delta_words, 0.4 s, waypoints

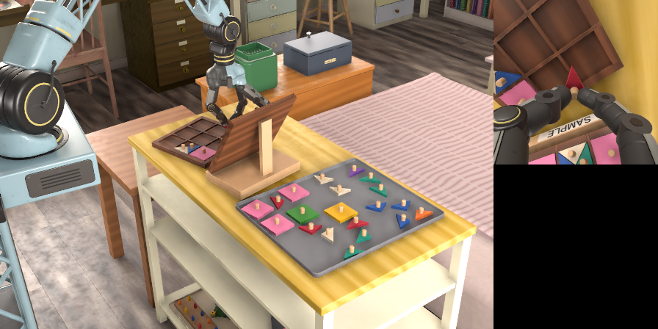R -88 882 1776, 1 100 1, 97 -2 22, 6, tips 0 -17 177, 30 126 156, 0 12 180, -30 126 156. Base. Camera 983, -2 51 86, 100 4 0

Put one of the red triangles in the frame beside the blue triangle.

R left 91 down 17 near 13 ccw 5 tipleft 1 close 6t500507497i500502498m500488495r500502497 B500500500
